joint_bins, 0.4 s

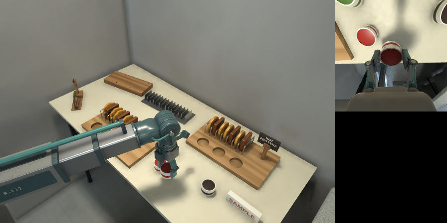R joints 25 97 91 90 0 -96 -26, 627 -271 868, 0 0 -100, 2 -100 0, 51. Torso joints 531. Base. Camera 224 -673 1636, 54 54 -65, 70 -71 0

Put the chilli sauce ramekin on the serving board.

97 131 114 114 128 125 159 122 128 128 128 128
